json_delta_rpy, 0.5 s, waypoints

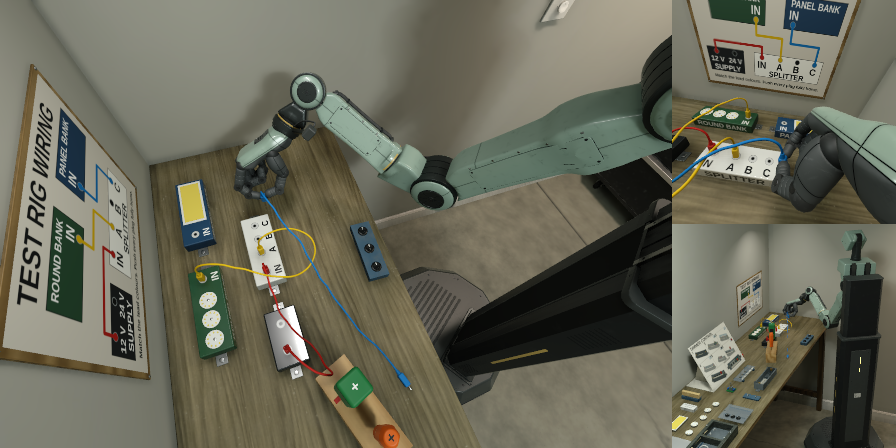R 609 299 98, -33 33 -89, 69 73 2, 0, tips 23 42 128, 24 69 131, 8 54 76, -13 52 67. Base. Camera 236 548 738, 27 -41 -87, -79 -62 5

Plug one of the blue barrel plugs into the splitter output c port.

{"arm": {"position": {"x": -3.7, "y": 49.2, "z": -31.6}, "rotation": {"roll": 7.5, "pitch": 7.5, "yaw": 1.7}, "thumb": {"thumb_x": 2.0, "thumb_y": 16.0, "thumb_z": -8.0}, "index": {"index_x": 3.0, "index_y": -15.0, "index_z": -9.0}, "middle": {"middle_x": 0.0, "middle_y": 0.1, "middle_z": 0.0}, "ring": {"ring_x": 0.0, "ring_y": 0.1, "ring_z": 0.0}}}
